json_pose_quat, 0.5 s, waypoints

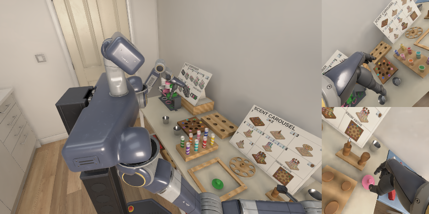R 679 -320 66, -1 1 -100, 97 26 -1, 21, tips 15 21 125, 15 72 126, 6 43 74, -10 41 66, -21 39 59. L 352 367 325, 0 0 -100, -100 0 0, 96, tips 15 12 123, 21 -106 124, 4 -106 125, -13 -107 122, -28 -104 102. Base. Camera 113 -538 803, 11 85 -51, 99 -15 -4
{"right": {"position": [0.679, -0.320, 0.066], "rotation": [0.006, -0.608, -0.794, -0.001], "gripper": 0.021, "thumb": [0.015, 0.021, 0.125], "index": [0.015, 0.072, 0.126], "middle": [0.006, 0.043, 0.074], "ring": [-0.010, 0.041, 0.066], "little": [-0.021, 0.039, 0.059]}, "left": {"position": [0.352, 0.367, 0.325], "rotation": [0.001, 0.707, -0.707, 0.000], "gripper": 0.096, "thumb": [0.015, 0.012, 0.123], "index": [0.021, -0.106, 0.124], "middle": [0.004, -0.106, 0.125], "ring": [-0.013, -0.107, 0.122], "little": [-0.028, -0.104, 0.102]}, "base": [0.000, 0.000, 0.000]}

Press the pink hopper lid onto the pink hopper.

{"right": {"position": [0.682, -0.326, 0.053], "rotation": [0.002, -0.609, -0.793, -0.002], "ring": [-0.010, 0.041, 0.067], "little": [-0.022, 0.039, 0.058]}, "left": {"rotation": [0.001, 0.707, -0.707, -0.001]}}
